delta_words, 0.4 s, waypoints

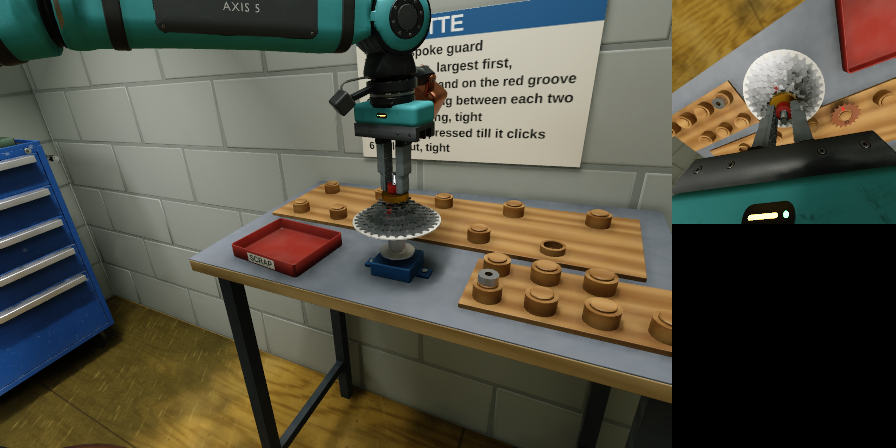R 72 197 570, 0 100 0, -71 0 71, 19. Base. Camera 351, -4 41 91, 100 10 0

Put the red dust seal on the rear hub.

R up 1 tipaway 0 open 16 B500500500
